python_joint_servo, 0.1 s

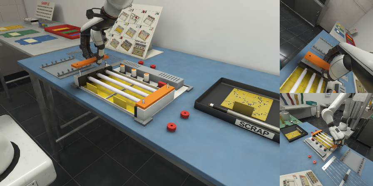R joints -4 15 104 22 77 -129, 544 178 93, -1 4 -100, 0 100 4, 31, tips 21 41 176, 33 93 178, 9 93 178, -14 61 79, -31 60 72. Torso joints 416. Base. Camera 77 -471 380, 66 55 -50, 65 -76 1
arm.servo_j([-0.068, 0.268, 1.817, 0.381, 1.351, -2.246])
arm.gripper.move(0.031)
arm.move_thumb(0.021, 0.041, 0.176)
arm.move_index(0.033, 0.093, 0.178)
arm.move_middle(0.009, 0.093, 0.178)
arm.move_ring(-0.014, 0.061, 0.079)
arm.move_little(-0.031, 0.060, 0.072)
torso.move(0.416)
base.move(0.000, 0.000, 0.000)

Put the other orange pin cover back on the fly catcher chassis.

arm.servo_j([-0.063, 0.269, 1.815, 0.378, 1.356, -2.250])
arm.gripper.move(0.016)
arm.move_thumb(0.022, 0.057, 0.172)
arm.move_index(0.032, 0.085, 0.176)
arm.move_middle(0.009, 0.085, 0.175)
arm.move_ring(-0.014, 0.060, 0.079)
